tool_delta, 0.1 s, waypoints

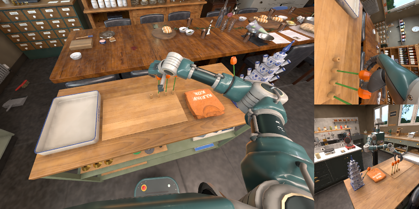R 8 441 524, 24 83 51, -90 0 43, 41, tips 15 18 125, 24 75 125, 7 74 126, -10 40 66, -21 40 59. Base. Camera 641, 0 81 59, 100 0 0

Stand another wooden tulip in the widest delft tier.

R504500506501500501489t500505500i500495500m500492500l500500500 B500499500
